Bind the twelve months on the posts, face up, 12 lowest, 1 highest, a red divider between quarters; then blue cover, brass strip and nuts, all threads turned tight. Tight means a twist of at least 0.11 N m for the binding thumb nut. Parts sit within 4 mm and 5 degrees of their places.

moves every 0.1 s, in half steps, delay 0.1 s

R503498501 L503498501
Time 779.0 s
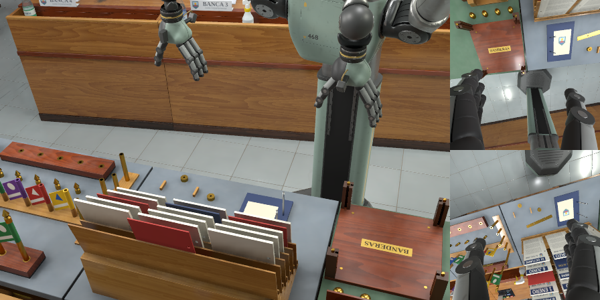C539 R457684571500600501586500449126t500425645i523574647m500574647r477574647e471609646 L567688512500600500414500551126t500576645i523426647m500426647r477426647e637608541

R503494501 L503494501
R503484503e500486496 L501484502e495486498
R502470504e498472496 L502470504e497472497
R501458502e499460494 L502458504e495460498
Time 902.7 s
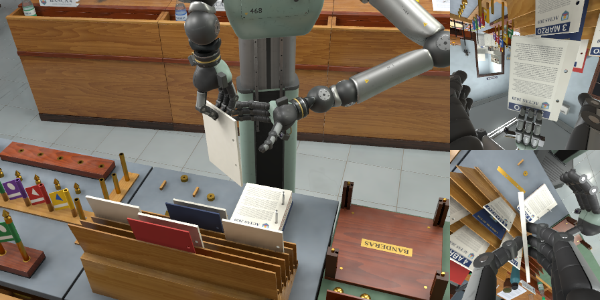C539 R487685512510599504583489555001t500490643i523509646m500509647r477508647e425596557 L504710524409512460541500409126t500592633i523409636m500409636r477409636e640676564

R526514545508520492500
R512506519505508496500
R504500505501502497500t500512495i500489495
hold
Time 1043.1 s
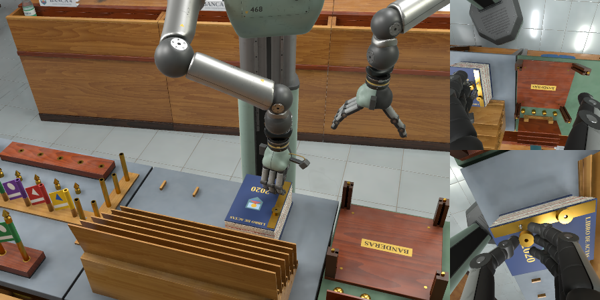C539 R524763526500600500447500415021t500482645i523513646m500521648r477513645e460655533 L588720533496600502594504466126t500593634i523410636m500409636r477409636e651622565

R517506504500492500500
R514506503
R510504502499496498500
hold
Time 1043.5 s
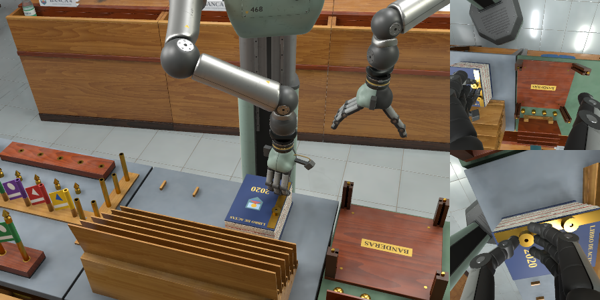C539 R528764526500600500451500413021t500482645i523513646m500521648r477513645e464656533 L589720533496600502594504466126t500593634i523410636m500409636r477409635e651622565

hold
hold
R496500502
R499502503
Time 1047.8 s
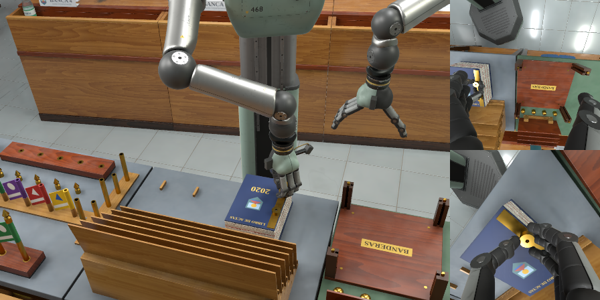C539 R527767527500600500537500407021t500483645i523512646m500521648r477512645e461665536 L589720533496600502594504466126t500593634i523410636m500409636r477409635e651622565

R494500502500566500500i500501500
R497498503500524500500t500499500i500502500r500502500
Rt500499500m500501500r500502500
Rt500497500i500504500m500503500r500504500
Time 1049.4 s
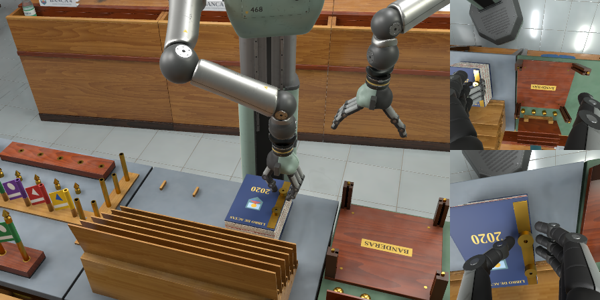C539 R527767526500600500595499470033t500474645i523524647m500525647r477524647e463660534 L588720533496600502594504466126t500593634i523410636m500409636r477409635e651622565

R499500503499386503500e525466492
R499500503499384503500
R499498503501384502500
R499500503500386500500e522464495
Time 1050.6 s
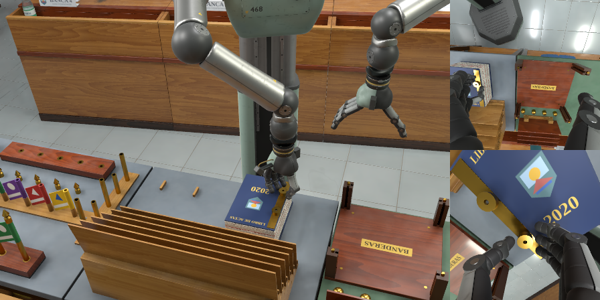C539 R528767526500600500436500577033t500474645i523524647m500524647r477524647e472645531 L588720533496600502594504466126t500593634i523410636m500409636r477409635e651622565

R499498503500386500500e502506499
R499498503498386501500e500500500
R499500503498384501500e504502500
R499500503500386500500t500501500i500498500m500498500r500499500e504498500
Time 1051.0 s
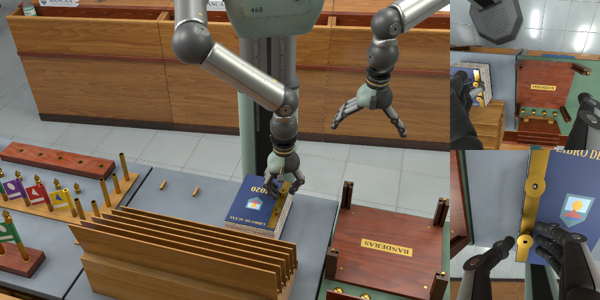C539 R528767526500600500400500492033t500474645i523524647m500524647r477524647e473645531 L588720533496600502594504466126t500593634i523410636m500409636r477409635e651622565

R497500503500384500500t500505500i500495500m500495500r500495500e500502500
R496498502498386501500i500494500m500494500e506498499
R496498502498386501500t500505500i500494500m500494500r500495500
R497498503500390500500t500505500i500494500m500499500r500495500
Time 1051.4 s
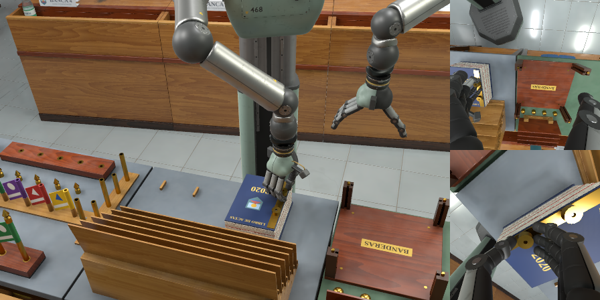C539 R528767526500600500433500426025t500478645i523520647m500521647r477520647e473644531 L588720533496600502594504466126t500593634i523410636m500409636r477409635e651622565

R499498503500428500500t500503500i500499500m500499500r500498500
R499498503t500508497i500496498m500495498r500497499
R499500503500496500500t500517493i500492497m500489496r500493497
Rt500521490i500490496m500485495r500490496
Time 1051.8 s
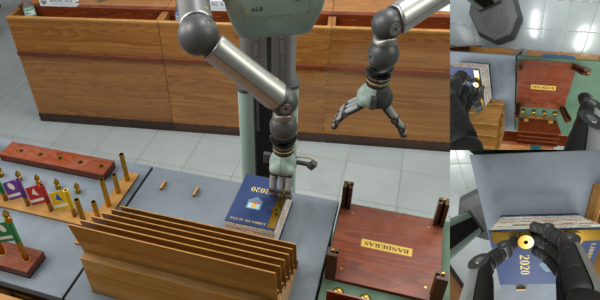C539 R528767526501600500470500405021t500481645i523515646m500520647r477517646e477640531 L589720533496600502594504466126t500593634i523410636m500409636r477409636e651622565

R496498502500506500500t500518491r500492497
R497498499498542501500t500518492i500495498m500483494r500494498
R497498497498584501500t500516494i500498500m500483495r500498500
R497496497500608500500t500514494
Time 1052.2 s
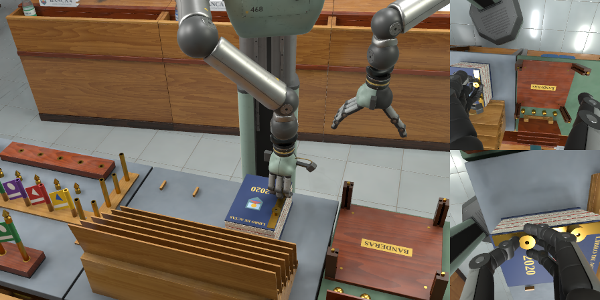C539 R528768526500600500443500418019t500484643i523506643m500521647r477507643e475643531 L589720533496600502594504466126t500593634i523410636m500409636r477409636e651622565

R497496497499614498500t500513495i500501501m500484495r500501501
R495498498499614498500t500511495m500486496r500502501
R493498499499614498500t500510496i500502501m500488496r500503501
R493496499500614500500t500508497i500503501m500489497r500503501
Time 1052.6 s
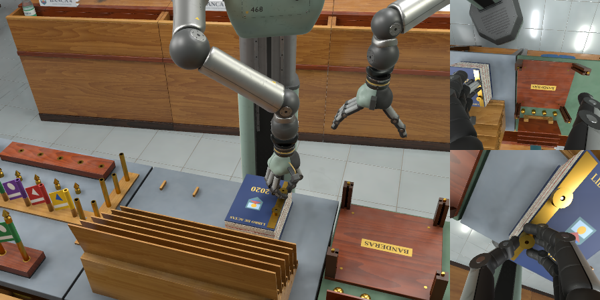C539 R528768526500600500403500477019t500484644i523507643m500520647r477508644e470649532 L588720533496600502594504466126t500593634i523410636m500409636r477409635e650622565

R494496501502614499500t500508497i500503501m500488496r500503501
R494498501499614498500t500508497m500489497
R494498502499614498500
R494496502499612498500
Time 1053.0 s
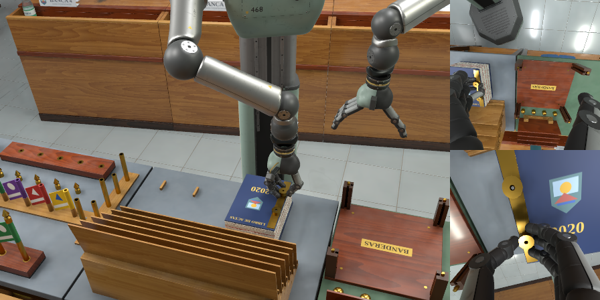C539 R528768526500600500417500556020t500482645i523510644m500520647r477511644e466657533 L589720533496600502594504466126t500593634i523410636m500409636r477409635e651622565

R494496502499612498500e488526507
R495496504500612500500
R495496504502612499500
R495496504501612497500e492520508
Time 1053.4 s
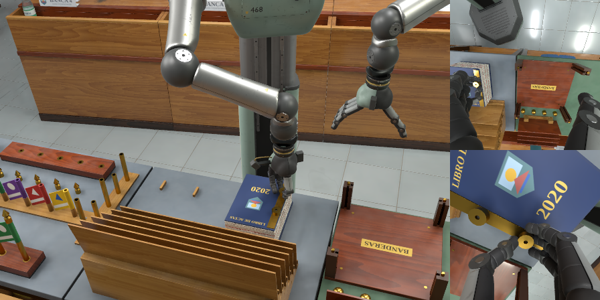C539 R527768526499600500486500599020t500482645i523510644m500519647r477511645e463663535 L588720533496600502594504466126t500593634i523410636m500409636r477409636e651622565

R495496504499612498500e497508503
R498496505499610498500e500502500
R498498505499610498500e500502500
R498498505501614497500e504494498
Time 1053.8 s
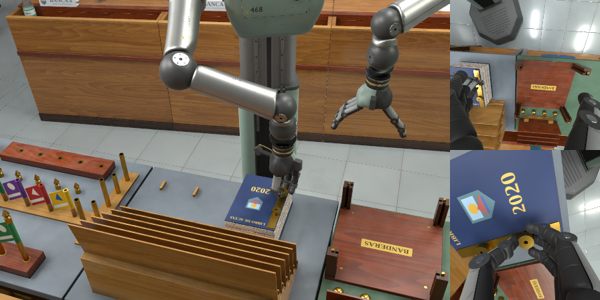C539 R527768526500600499563501577020t500482645i523510644m500519647r477511645e461666536 L588720533496600502594504466126t500593634i523410636m500409636r477409635e651622565

R500496504501614497500
R500496504501612497500e504498498
R500498504501610497500
R499496503500610500500e504498498
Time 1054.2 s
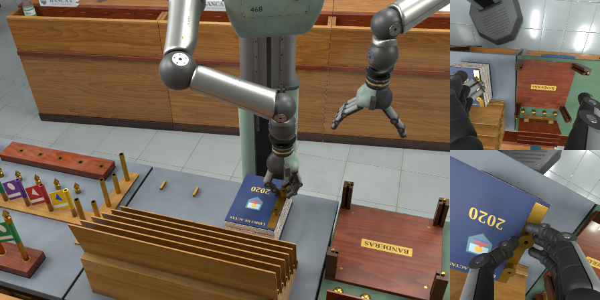C539 R527768526500600500600500494020t500482645i523510644m500520648r477511645e461667536 L588720533496600502594504466126t500593634i523410636m500409636r477409636e651622565

R499496503500612500500e504496498
R501498502499610498500e504494498
R501496502501614497500t500507498m500491497e499504503
R500496500501612497500t500503499m500497499
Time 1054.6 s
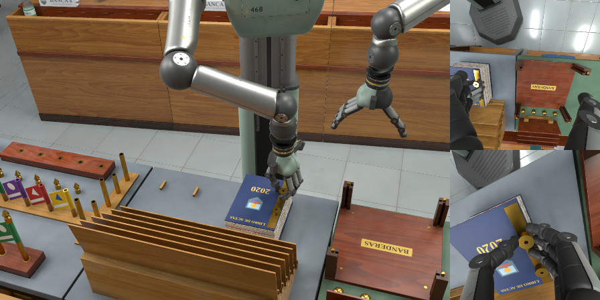C539 R527768526499600500571500429020t500483644i523510644m500520648r477511645e462666536 L588720533496600502594504466126t500593634i523410636m500409636r477409636e651622565

R500498500499606498500t500499500m500501500
R498496501499570498500i500501500r500501500
R498496501500526500500i500502500m500501500r500502500
Rt500500499m500502500
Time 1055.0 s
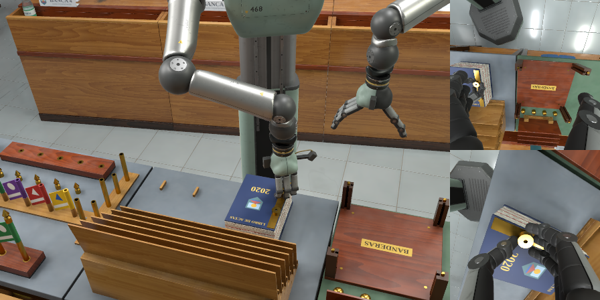C539 R527767526500600500516500401023t500480645i523510645m500521648r477512645e460670538 L588720533496600502594504466126t500593634i523410636m500409636r477409635e651622565

Rt500498499i500503500m500503500r500503500
Rt500494500i500509501m500506500r500508501
Rt500492500i500511501m500504499r500509501
Rt500494500i500510501m500502499r500508501
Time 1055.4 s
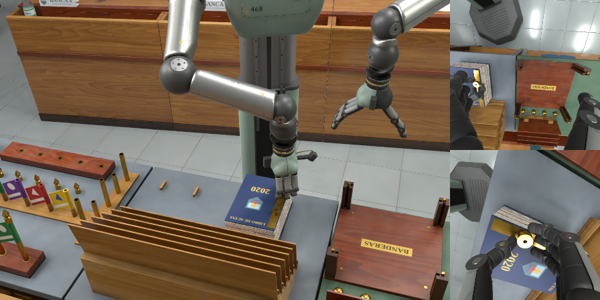C539 R527767526500600500516500401030t500477645i523516645m500525648r477517645e461670538 L588720533496600502594504466126t500593634i523410636m500409636r477409635e651622565

R499500503500484500500t500498500i500506501m500500499r500505501
R499500503498442501500m500499500r500503501e503482492
R499498503498404501500i500502501m500499500r500502501
R497498503500392500500
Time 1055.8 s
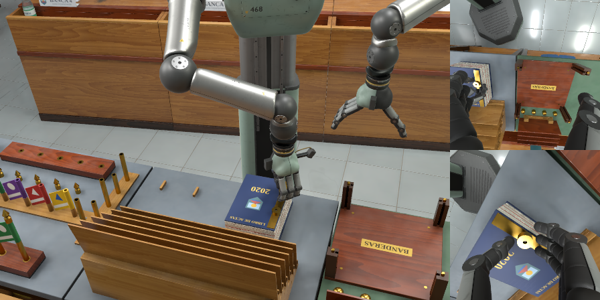C539 R527768526500600499543500410034t500474645i523523646m500525647r477523646e461669537 L588720533496600502594504466126t500593634i523410636m500409636r477409635e651622565

R499500503500390500500e511470489
R498500501498388501500
R498498501499388503500
R497498503499390503500e513466490
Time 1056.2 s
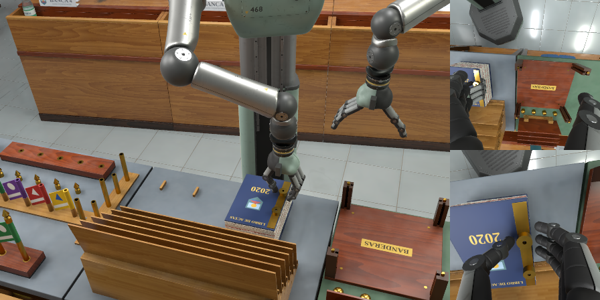C539 R527768526500600499596500471033t500474645i523524647m500525647r477524647e463663535 L588720533496600502594504466126t500593634i523410636m500409636r477409635e651622565

R497498503501390502500
R498498501501390502500
R498498501500390500500e518464492
R498498501498390501500
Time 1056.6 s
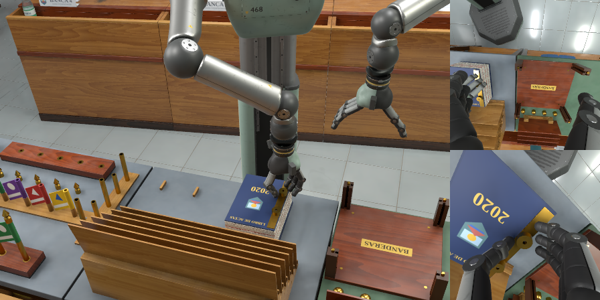C539 R528768526500600500586500551033t500474645i523524647m500525647r477524647e466656533 L588720533496600502594504466126t500593634i523410636m500409636r477409635e651622565

R496498502498390501500
R497500503501390502500
R499500503501388502500e521480498
R500498500498390501500e513488499
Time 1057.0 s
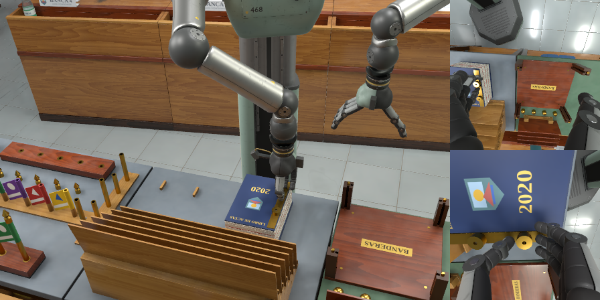C539 R528768526500600500521500598033t500474645i523524647m500525647r477524647e470648532 L588720533496600502594504466126t500593634i523410636m500409636r477409635e651622565

R498498501498390501500e506496499
R498498501500388500500e500506500
R499498503501388502500e504502500
R499498503498390501500e504502500
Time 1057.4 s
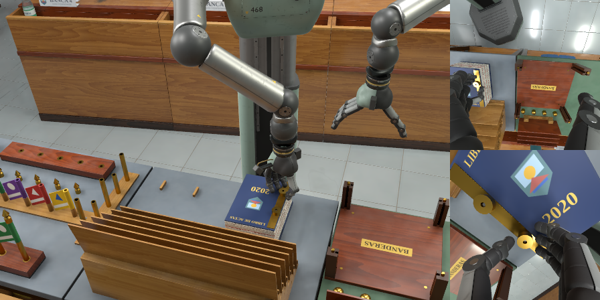C539 R528768526500600500442500582033t500474645i523524647m500525647r477524647e471647532 L588720533496600502594504466126t500593634i523410636m500409636r477409635e651622565

R499498503498388501500e498506501
R497500503500390500500e500502500
R499498503501390502500e504498500
R499498503498390501500e500504500
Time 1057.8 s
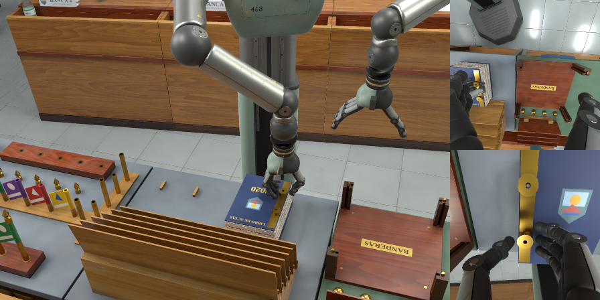C539 R528767526500600500400500502033t500474645i523524647m500525647r477524647e472646532 L588720533496600502594504466126t500593634i523410636m500409636r477409636e651622565

R499498503498390501500t500502500i500497500m500497500r500497500e500500500
R497498503501390502500t500506500i500495500m500494500r500495500e504500500
R498498501501390502500t500504500r500495500
R496500502500388500500t500504500i500495500m500494500r500495500
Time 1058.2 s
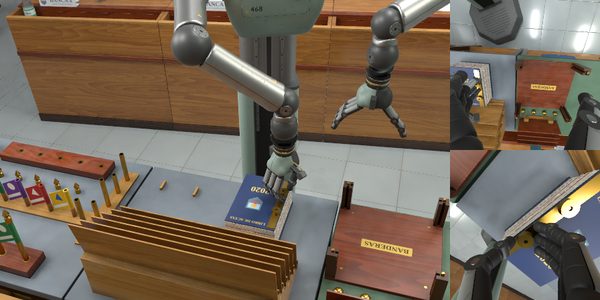C539 R528767526500600500423500436028t500477645i523521647m500522647r477521647e472646532 L588720533496600502594504466126t500593634i523410636m500409636r477409636e651622565

R497498503500406500500t500504500i500495500m500500499r500495500
R497498503500450500500t500504500
Rt500504500i500497500
Rt500506498i500497499m500493499r500497499
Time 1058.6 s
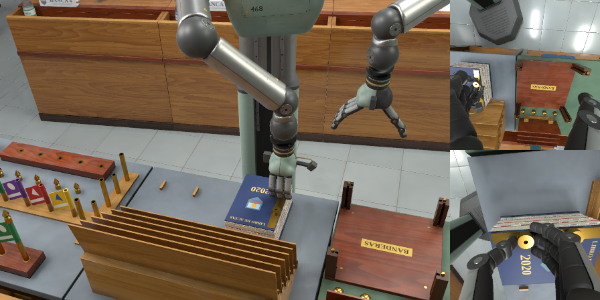C539 R528767526500600500467500406024t500480645i523516647m500521647r477516647e476641531 L589720533496600502594504466126t500593634i523410636m500409636r477409636e651622565

Rt500515494i500493497m500488497r500493497
R498498501500518500500t500521490i500490496m500484496r500490496
R498498501500560500500t500518492i500492497m500486496r500492497
R499498498500594500500m500484496
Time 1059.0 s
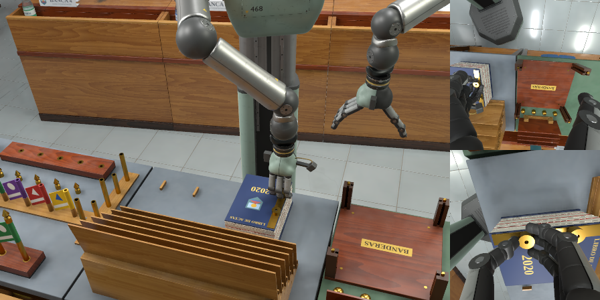C539 R528768526500600500457500410019t500484644i523509644m500521647r477508644e475642531 L588720533496600502594504466126t500593634i523410636m500409636r477409636e650622565

R497498497499608498500t500514494r500498500
R497498497499614498500t500512496i500501501m500485496r500500501
R495498498499612498500t500510496i500502501m500487496r500502501
R496498500499612498500t500509497i500503502m500489497
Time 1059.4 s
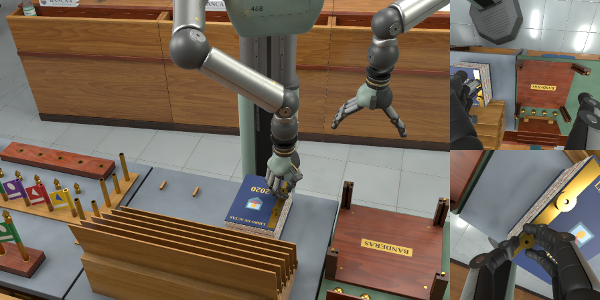C539 R528768526500600500402500478020t500483644i523507644m500520647r477506644e469651532 L588720533496600502594504466126t500593634i523410636m500409636r477409636e650622565

R496498500500610500500t500508497i500503501m500490497r500503501
R494498501502610499500t500506497i500503501m500491497r500503501
R494498502499612498500t500505498i500503501m500491498r500503501
R494498502499612498500
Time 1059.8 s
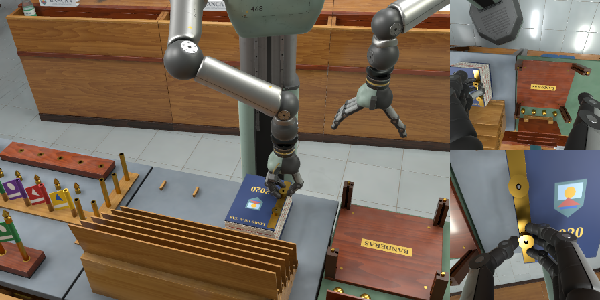C539 R528768526500600500413500549020t500482645i523510645m500520647r477509645e466657533 L589720533496600502594504466126t500593634i523410636m500409636r477409636e650622565

R496496502499610498500t500508497i500501500
R497496503501612497500t500509497m500491497
R497498503501610497500i500499500r500499500e491526508
R497498503499610498500e497512503
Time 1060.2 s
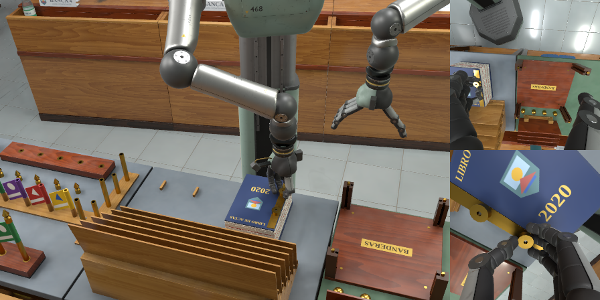C539 R527768526500600500478500597020t500482645i523511645m500519647r477510645e462664536 L588720533496600502594504466126t500593634i523410636m500409636r477409635e650622565

R497496503499610498500e500502500
R498498505501610497500t500508497e502500499
R500498504501612497500r500501500e503504501
R500496504501612497500t500507497i500501500e504498498
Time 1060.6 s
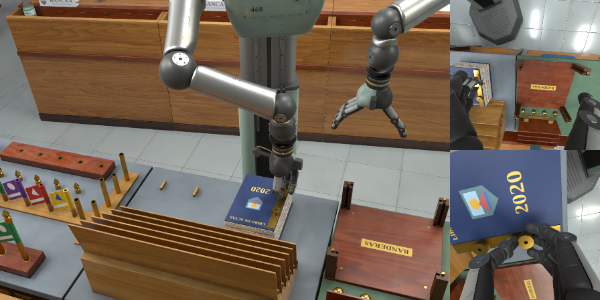C539 R527768526500600500556500583020t500482645i523510645m500519647r477509645e461666536 L588720533496600502594504466126t500593634i523410636m500409636r477409635e651622565

R499496503501612497500t500506498m500492498e503504501
R499496503500612500500e502496499
R499498503500610500500t500507497m500491497
R499498503499610498500e502500499
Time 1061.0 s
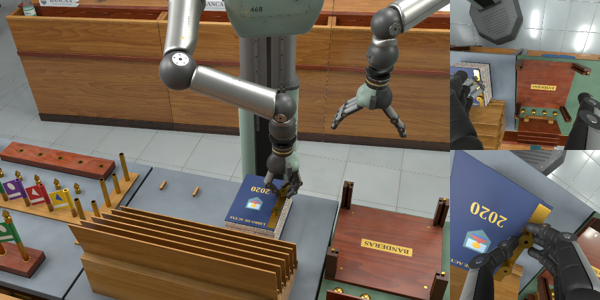C539 R527768526500600500599501514020t500482645i523511645m500520648r477510645e461666536 L588720533496600502594504466126t500593634i523410636m500409636r477409635e651622565

R499498503501612497500e501494497
R499496503501612497500t500508497i500499500r500499500e504496498
R501496502499612498500t500509497m500490497e501502502
R499498503499610498500t500505498m500494498e502498499
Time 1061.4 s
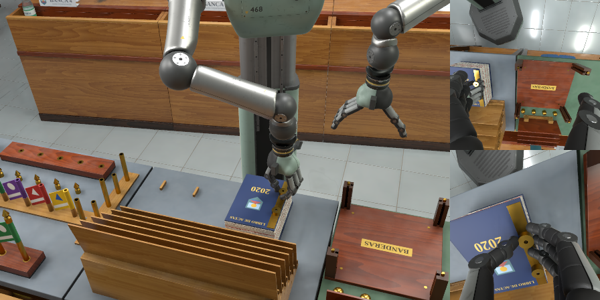C539 R527768526500600500577500437020t500482644i523511645m500519647r477510645e461666536 L588720533496600502594504466126t500593634i523410636m500409636r477409635e651622565

R500496500501612497500t500501500i500501500m500499500r500501500
R500496500501594497500t500499500m500501500
R498498501500552500500i500502500r500502500
Rt500499500i500502500m500501500r500502500
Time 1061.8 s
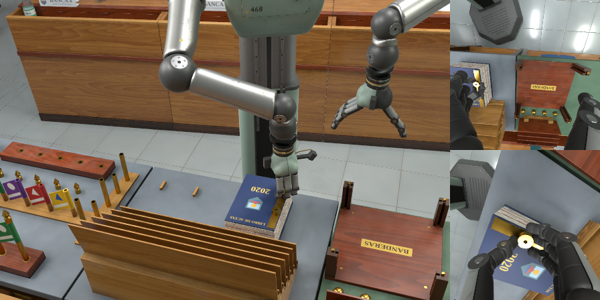C539 R527768526500600500516500401022t500480645i523511645m500520648r477510645e461669537 L588720533496600502594504466126t500593634i523410636m500409636r477409636e651622565

R499498503500502500500i500502500m500502500r500502500
Rt500496499i500505500m500504499r500505500
Rt500492500i500510501m500505500r500511501
Ri500510501m500503499r500511501
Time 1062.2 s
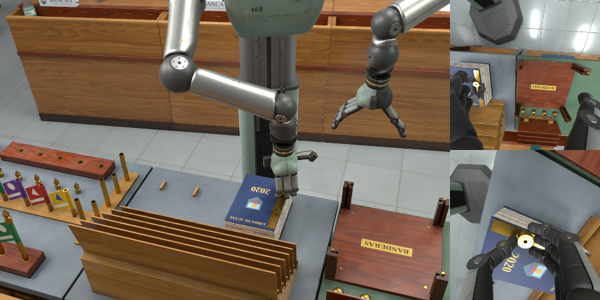C539 R527768526500600500513500401027t500478645i523515645m500523647r477514645e461669537 L588720533496600502594504466126t500593634i523410636m500409636r477409635e651622565

Rt500496500i500508501r500508501
R496498502500496500500t500499500r500504501
R498498501500462500500r500502501e504484494
R499498503498420501500
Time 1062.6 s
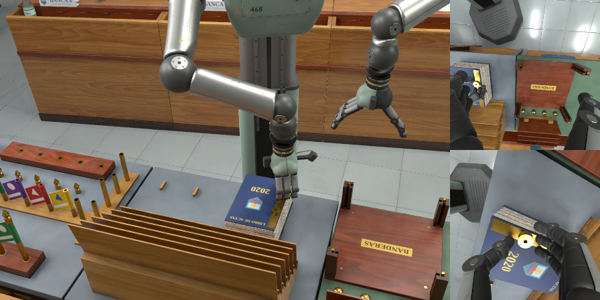C539 R527768526500600500518500402034t500473645i523523646m500525647r477523646e461669537 L588720533496600502594504466126t500593634i523410636m500409636r477409635e651622565

R499500503498396501500r500501500
R497500503501388502500e512468488
R496498502501388502500
R498498501498388501500
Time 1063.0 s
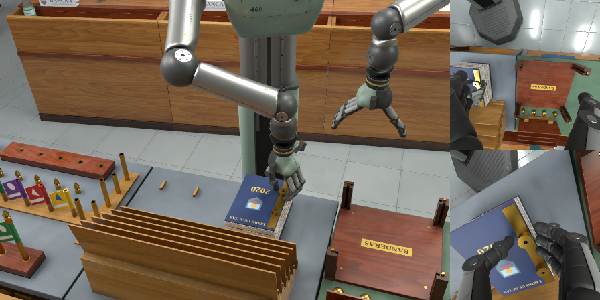C539 R527768526500600500581500442034t500473645i523524646m500525647r477524647e463663535 L588720533496600502594504466126t500593634i523410636m500409636r477409635e651622565

R497500503500388500500e516468491
R497498503501388502500
R498498501498390501500
R498500501498388501500e521466493
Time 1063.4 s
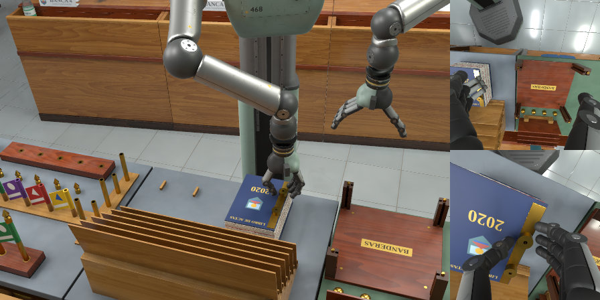C539 R527767526500600500598500521034t500473645i523524646m500525646r477524646e466656533 L588720533496600502594504466126t500593634i523410636m500409636r477409635e651622565

R496498502501388502500
R498498501501388502500
R499500503500390500500
R498498501500390500500e514486498
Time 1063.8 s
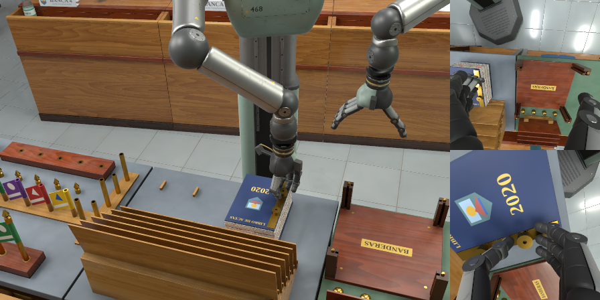C539 R528768526500600500550500587034t500473645i523524646m500525646r477524646e470649532 L588720533496600502594504466126t500593634i523410636m500409636r477409635e651622565

R498498501498390501500e500500500
R498498501498388501500e500502500
R499498503501388502500e504500500
R501498502501388502500e503502501
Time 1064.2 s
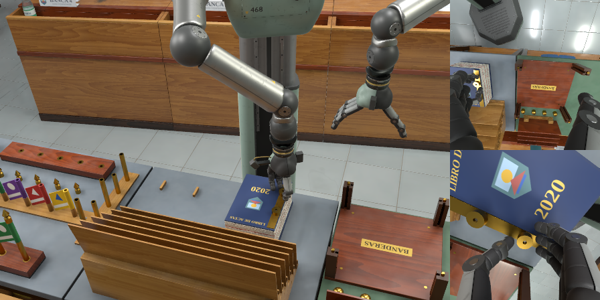C539 R528768526500600500470500595034t500473645i523524646m500525646r477524646e471647532 L588720533496600502594504466126t500593634i523410636m500409636r477409635e651622565

R499498503498388501500e504504500
R499498503498388501500e500498500
R499498503500390500500e500502500
R498500501500388500500e500500500
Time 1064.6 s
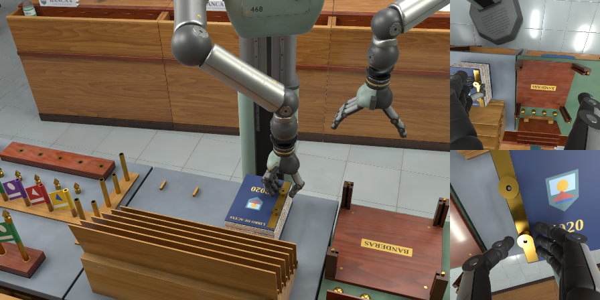C539 R528767526500600500405500532034t500473645i523524646m500525646r477524646e472647532 L588720533496600502594504466126t500593634i523410636m500409636r477409636e651622565

R496498502500388500500e500498500
R499498503498388501500m500499500r500499500e498506501
R499498503498388501500t500504500i500496500m500496500r500496500e504502500
R497500503501390502500t500508500m500492500r500495500e504496500
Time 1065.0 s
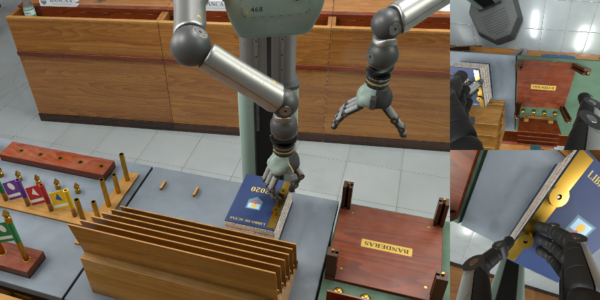C539 R528767526500600500408500461034t500473645i523524646m500525646r477524646e471647532 L588720533496600502594504466126t500593634i523410636m500409636r477409635e651622565

R497498503501390502500t500510500i500496500m500495500r500495500
R496498502500392500500t500505500i500496500m500495500r500495500
R499498503500426500500t500504500i500496500m500501500r500495500
R499500503500470500500t500499500i500496500
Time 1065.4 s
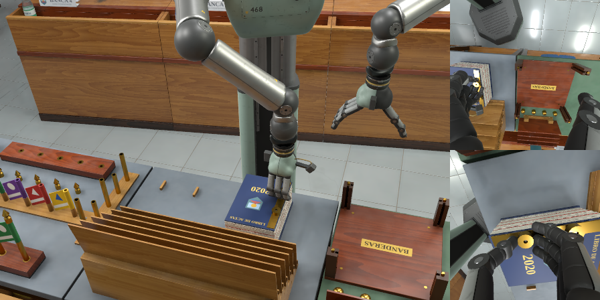C539 R528767526500600500466500406022t500480645i523518646m500520647r477518647e475642531 L588720533496600502594504466126t500593634i523410636m500409636r477409635e651622565

Rt500507497i500498499m500495498r500498499
R496498502t500516494i500494498m500488497r500494498
R496498502500504500500t500523489i500491496m500485495r500490496
R498498501498538501500t500521490
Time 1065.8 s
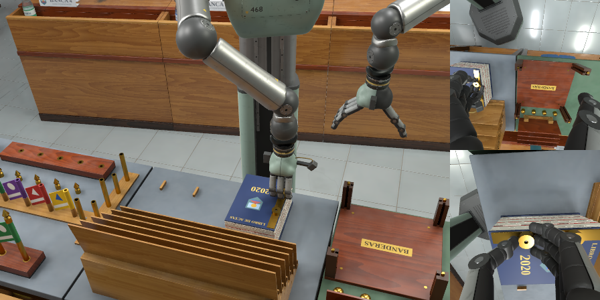C539 R528768526500600500469500405020t500483644i523514645m500520647r477513645e475642531 L588720533496600502594504466126t500593634i523410636m500409636r477409635e651622565

R497498499497582499500t500519492m500484495
R496496495499608498500t500516493i500499500r500499500
R494496496499614498500t500513495i500501501r500501501
R495496498499614498500t500511495m500485495r500502501
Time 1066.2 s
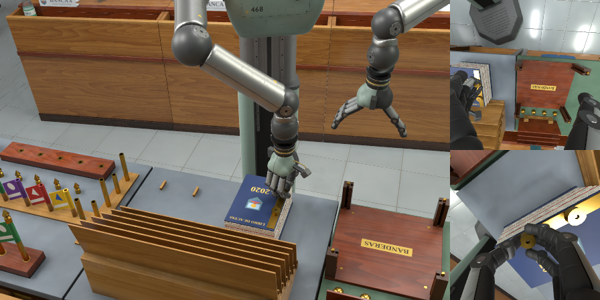C539 R528768526500600500415500448019t500485644i523509643m500522647r477507643e470649532 L589720533496600502594504466126t500593634i523410636m500409636r477409636e650622565

R493496499499612498500t500510496i500502501m500487496r500503501
R494496501501614497500t500509496i500503501m500488497r500503501
R494496501502614499500t500509497r500503501
R494496502500614500500t500509497
